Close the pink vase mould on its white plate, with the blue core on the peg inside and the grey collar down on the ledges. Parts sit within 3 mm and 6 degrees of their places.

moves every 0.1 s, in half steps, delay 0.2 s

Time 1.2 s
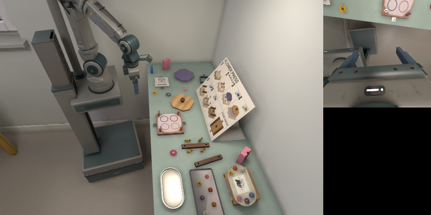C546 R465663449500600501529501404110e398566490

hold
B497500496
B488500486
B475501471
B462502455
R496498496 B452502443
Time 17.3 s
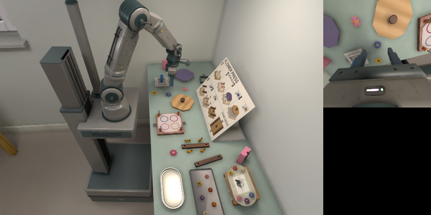C546 R521693487500600501481501402065e472573446

R552492399500512500500
R552490401500514500505
R552490401498514500500
R550492401498512500503
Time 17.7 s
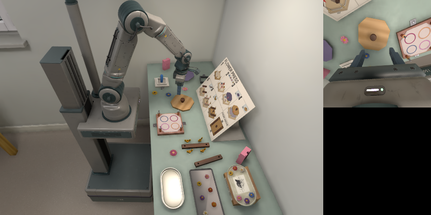C546 R531691469500600501473501404075e473573438

R550492399500512500500
R550492399500514500500
R552492401498514500500
R552492401498512500500
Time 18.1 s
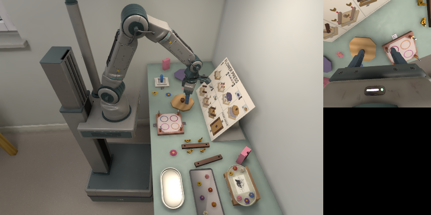C546 R542689449500600501464501407078e477574431

R550490401500512500500
R550490399500514500500
R550492401498514498500
R552492403498512498500
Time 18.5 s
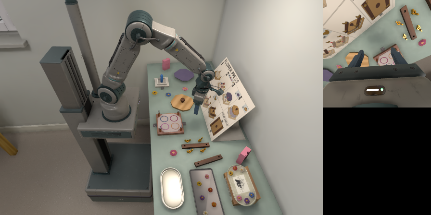C546 R553687428499600501455500411078e482578424

R552492403500512500500
R552492401500514500500
R554494403500514500500e536540453
R559496409498512500500
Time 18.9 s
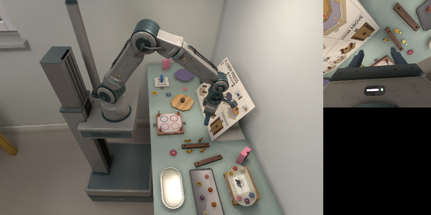C546 R564686408499600501447500415078e489584416

R563502416498512498500
R568506426500514498500
R577512435500514498500
R585520439500514500500
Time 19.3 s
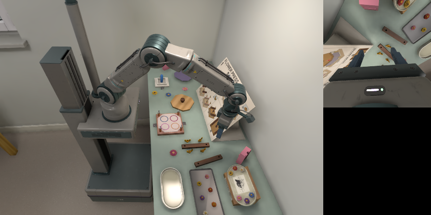C546 R577685389500600500439500421078e499595407

R586528447498512500500
R578532453498512498500
R554534469
R529534486500504498500
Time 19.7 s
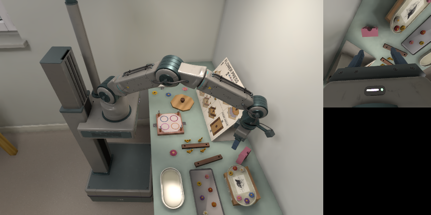C546 R594690377499600500432500427078e514616403

R512524495
R504514498
hold
hold
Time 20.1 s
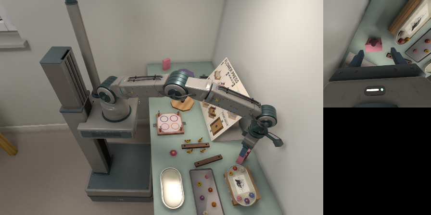C546 R600696374500600500430500429078e518624402

R500500500
hold
R502500502
R507508507
R511518513
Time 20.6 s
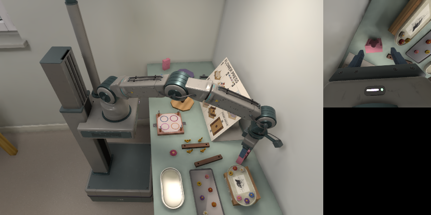C546 R600697374500600500430500429078e518624402

R509534511
R504544506
R502544502
R502536500
